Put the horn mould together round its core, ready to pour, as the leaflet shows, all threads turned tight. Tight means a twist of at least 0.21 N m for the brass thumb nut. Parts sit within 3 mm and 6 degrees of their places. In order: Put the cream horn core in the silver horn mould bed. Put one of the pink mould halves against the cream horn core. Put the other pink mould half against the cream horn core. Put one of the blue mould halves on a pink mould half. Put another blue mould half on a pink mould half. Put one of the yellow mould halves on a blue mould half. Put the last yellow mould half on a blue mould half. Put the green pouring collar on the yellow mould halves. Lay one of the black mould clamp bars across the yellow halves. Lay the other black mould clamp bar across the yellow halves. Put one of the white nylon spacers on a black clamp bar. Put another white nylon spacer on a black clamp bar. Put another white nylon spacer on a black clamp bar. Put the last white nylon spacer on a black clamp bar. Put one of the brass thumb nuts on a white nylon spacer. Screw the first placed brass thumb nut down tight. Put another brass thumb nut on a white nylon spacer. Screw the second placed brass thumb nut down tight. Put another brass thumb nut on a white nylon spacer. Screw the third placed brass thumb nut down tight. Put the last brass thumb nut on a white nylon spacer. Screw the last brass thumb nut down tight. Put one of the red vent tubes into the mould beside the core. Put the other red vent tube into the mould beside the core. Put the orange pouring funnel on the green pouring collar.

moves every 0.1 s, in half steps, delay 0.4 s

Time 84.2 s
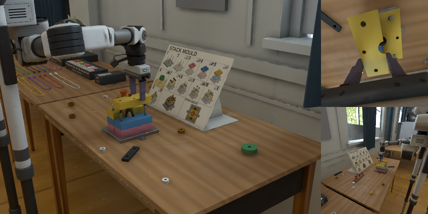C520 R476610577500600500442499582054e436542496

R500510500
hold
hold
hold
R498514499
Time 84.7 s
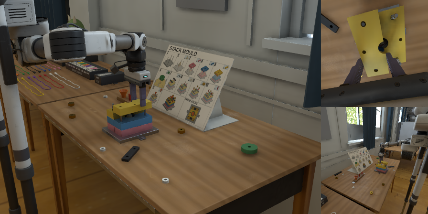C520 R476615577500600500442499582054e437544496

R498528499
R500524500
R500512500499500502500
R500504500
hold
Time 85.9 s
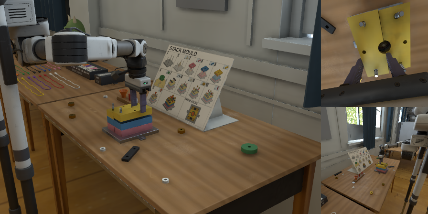C520 R476621577499600500442499582054e438547496

R500482500
R500458500
R500426500
R520430490501502498500
R558470471500508497500
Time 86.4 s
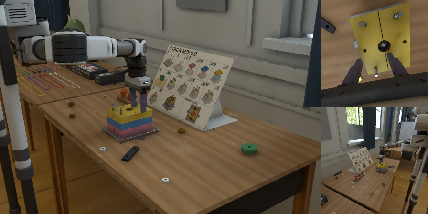C520 R476619577499600500442499582060e438546496

R587506456499516494516
R599520450498520493500
R600522449499522492500
R600522449499524489500
R603522448500526487500
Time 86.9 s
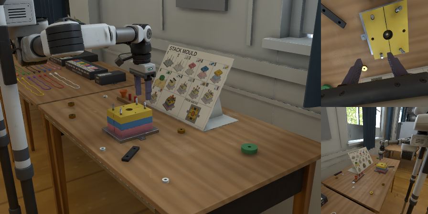C520 R486608572501600500447501585060e436541496

R605524449500528487500e521530509
R603524448501528486500e523528513
R603524448501528486500e525522517
R603522448501530486500e530526520
R603520451501530486500e532524524
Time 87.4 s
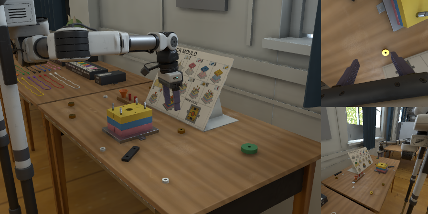C520 R513614559510600499468504595076e441546498

R602524450504528485500
R603524448504526485500
R603524448503526487500
R601524451503524487500
R594528456503520490500
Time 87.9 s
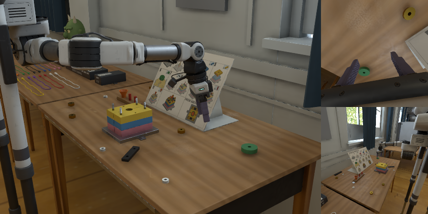C520 R540620546520598497494504600076e449553504

R583528461502514491500
R562526469500510493500
R540524481500506493500
R523518490501504496500
hold
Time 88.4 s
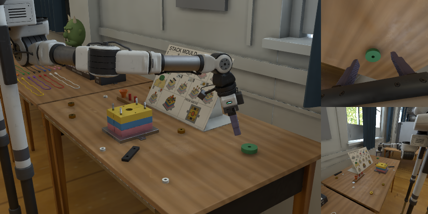C520 R565627534528596495513501599076e461561518

hold
hold
hold
R502522501
R505542504
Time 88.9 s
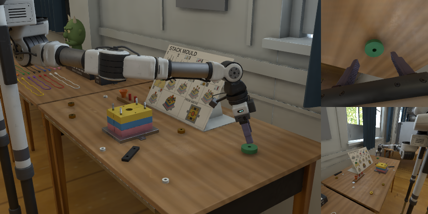C520 R571630531530595495517500599076e464564523

R505548504
R502538501
R500528500
R500518500
R500510500
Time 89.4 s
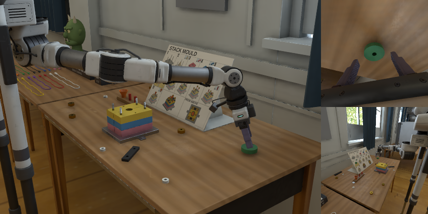C520 R572637532531595495517500599076e465568525

hold
hold
R500500500500500500460
R500500500500500500460
R500500500500500500460
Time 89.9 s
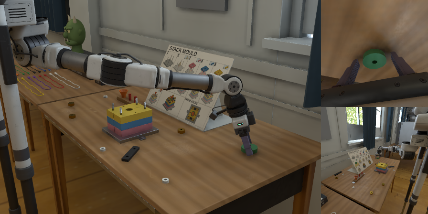C520 R572641532531595495517500599076e465570526

hold
R500500500500500500460
R500500500500500500490
R500500500500500500490
R500500500500500500490
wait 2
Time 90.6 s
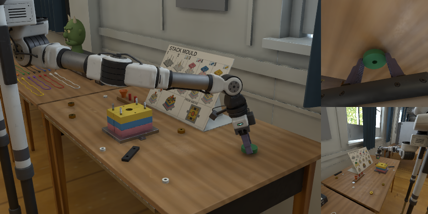C520 R572641532531595495517500599051e465570526

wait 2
R500484500
R495468504500498500500
R471452515500492500500
R441446528500482500500
R416448536500476500500
R406454544502470501500
R402462548500466503500
R399466549500462503500
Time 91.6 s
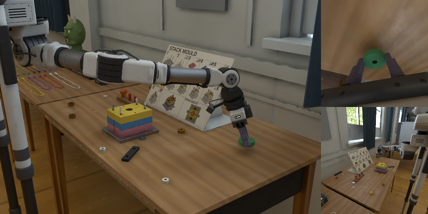C520 R566633535531595496511500599051e460564516

R397468549502460501500
R397468549502458501500
R398468550499456502500
R398470550499456502500
R397470549500454503500e450494469
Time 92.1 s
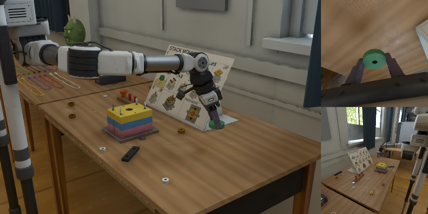C520 R542623545531595505483500599051e446557501

R397468549502454501500
R395470551502456501500
R394470549500456503500
R397470549499458502500
R397470549500460500500
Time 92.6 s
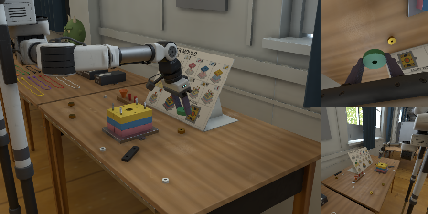C520 R515615557526595516446500584051e431552491

R394474549502464501500
R395480548500466503500
R407490542500472503500
R423500537502480501500
R448512525502486501500
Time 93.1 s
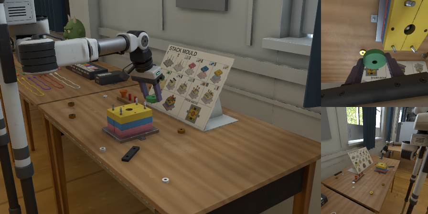C520 R485606571518595525418501557051e418549485

R471518515500492500500
R488514506500496500500
hold
R500500500
hold
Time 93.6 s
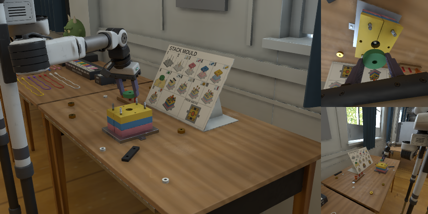C520 R467607579513595528409500542051e415549483

hold
R500514500
R500528500503500500500
R500534500
R500530500
R500526500
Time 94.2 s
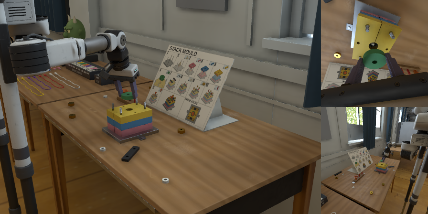C520 R467609579513595528409500542051e415550483

R500522500
R500514500
R500510500
R500508500
R500508500
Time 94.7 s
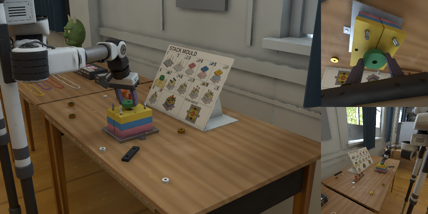C520 R467616579513595529409499541051e415554483

R500508500
R500508500
R500506500
hold
hold
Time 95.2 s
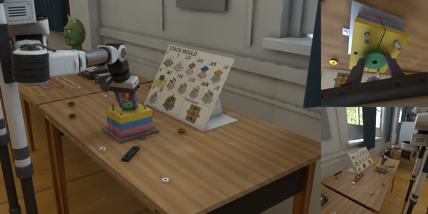C520 R466619579513595529409499542051e415555483

R500500500498500499511
hold
hold
hold
hold
hold
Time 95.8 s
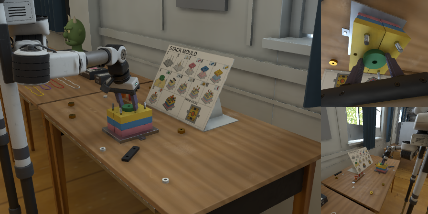C520 R466619579513595529409500542051e415555483

R500494500
R500480500502500501500
R500454500
R500424500
R502408517501494498540
R507406540502484497540
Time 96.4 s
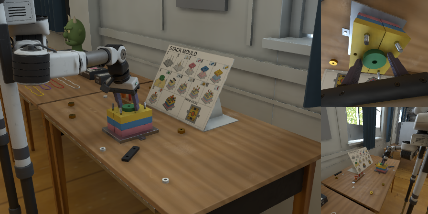C520 R466618579513595529409500542062e415555483

R513414565504476495540
R516422583504472495540
R518430592503468492540
R518434595503466492527
R517438596505464491500
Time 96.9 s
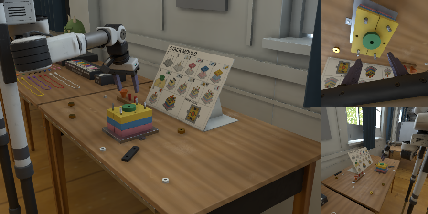C520 R467598584512594531406501535062e421545486

R518440597503460490500
R518442597501458488500
R521444597503458487500
R521448597503456487500
R523450598501454486500
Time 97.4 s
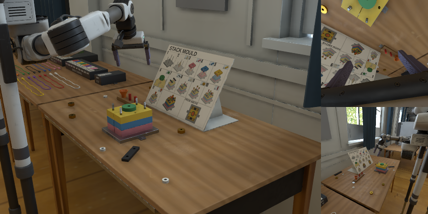C520 R472580609508593537400507505110e444537503

R527454599499454484500
R530458599499454484500
R534464600498452483500
R536470601496452482500
R539474601495452481500
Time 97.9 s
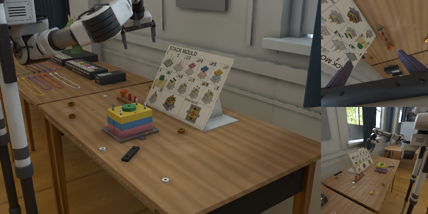C520 R477566634503592540408518465110e462532527

R541480600496452479500
R547484599496452479500
R551490598493452480500
R552500596491454478500
R552512596491456475500
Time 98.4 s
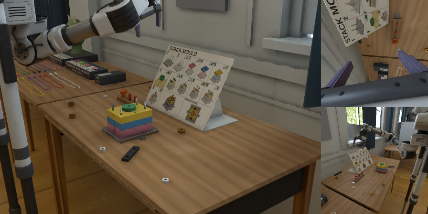C520 R487557661500593537436528429110e471530557

R553530592491456475500
R552550583490456477500
R546572571490458477500
R539586561488462476500
R535598547488464476500
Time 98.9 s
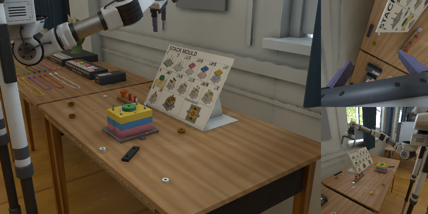C520 R499557687503595531478531407110e469530591

R528604536489464479500
R523610526489466479500
R519612522489468479500
R513612515489472481500
R511610511491474483500
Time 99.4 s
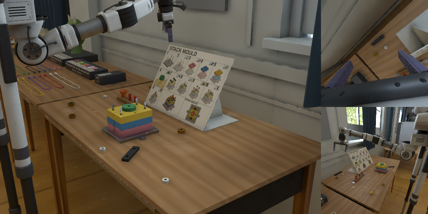C520 R509578704511597524519521404110e464540611

R508604506491478485500
R505590504493482487500
R503570502495486491500
R503550500496492495500
R503530500498496496500
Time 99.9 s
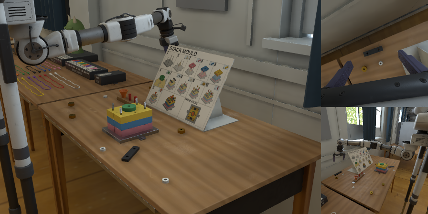C520 R513607709521596519547507412110e463553615

R500512500
hold
hold
hold
hold
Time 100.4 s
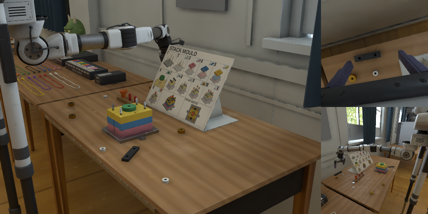C520 R514622709526595517555500417110e463558616

hold
B500506500
B500515499
B500522498
B500524498
B500519499
hold
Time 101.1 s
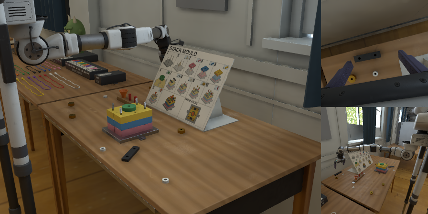C520 R513621710526595517555500417110e462558618

hold
hold
hold
hold
hold
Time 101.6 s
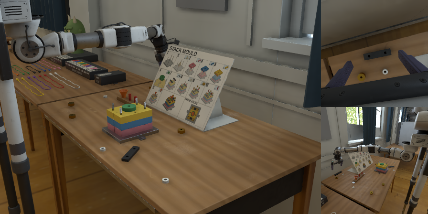C520 R508622717526595517555500416110e458558623

hold
R501520498
R501544498
R500570500
R500582500
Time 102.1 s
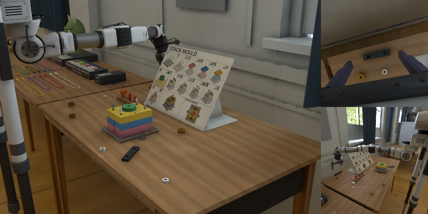C520 R509622716526595517555500416110e458558623

R500572500
R500554500
R500534500
R500518500
R500508500
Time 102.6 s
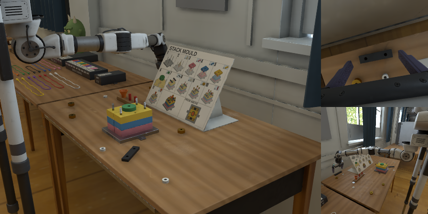C520 R509634716526595517555500416110e457565624

R500502500
hold
R500498500500500500460
R500500500500500500460
R500500500500500500460
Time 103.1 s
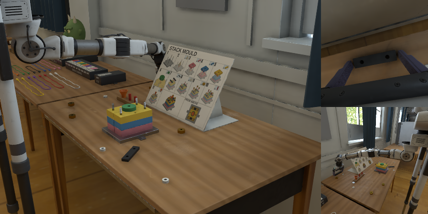C520 R509643716526595517555500416110e456570626

hold
R500500500500500500460
R500500500500500500490
R500500500500500500490
R500500500500500500490
hold
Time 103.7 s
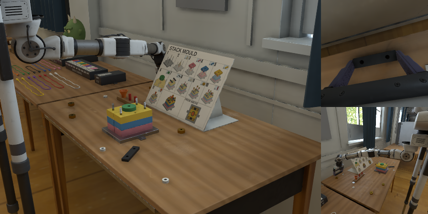C520 R509643716526595517555500416099e456570626

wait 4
R500488500
R497472498
R487444490500498500500
R472424481500494500500
R453418466500492500500
R433430453499492502500
R420444443499490502500
R415454440500490503500
R416462435500488503500
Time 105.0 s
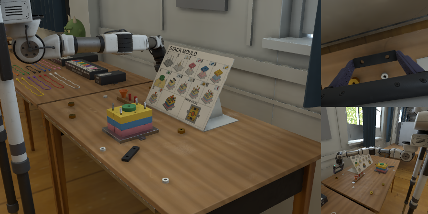C520 R506633714526595518556500417099e460563620

R417468431499488502500
R427474421499488502500e512476416
R438476410499486502500e508480411
R454480399499486502500e504482397
R466482393499488502500
